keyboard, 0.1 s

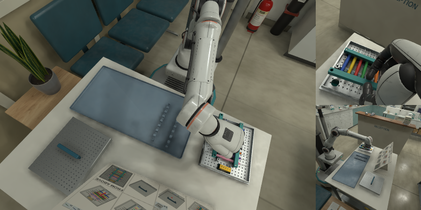R 268 627 201, 9 97 24, 91 1 -41, 0, tips 24 51 155, 26 80 158, 9 64 89, -15 61 79, -31 59 72. Base. Camera 682, 4 88 47, 100 -4 0

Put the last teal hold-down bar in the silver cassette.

> d3 f1 s1 x1
